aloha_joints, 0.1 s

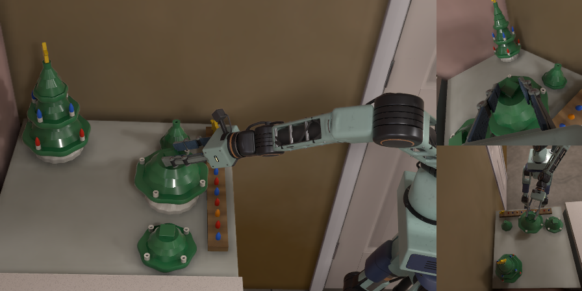R joints -51 45 -55 117 -12 -21 51, 690 2 158, 83 -20 -52, -23 -97 0, 51. Torso joints 418. Camera 434 1155 1269, 9 -73 -67, -98 -18 6
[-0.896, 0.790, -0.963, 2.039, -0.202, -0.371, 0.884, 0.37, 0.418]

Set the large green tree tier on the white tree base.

[-0.898, 0.798, -0.965, 2.040, -0.194, -0.378, 0.884, 0.30, 0.418]
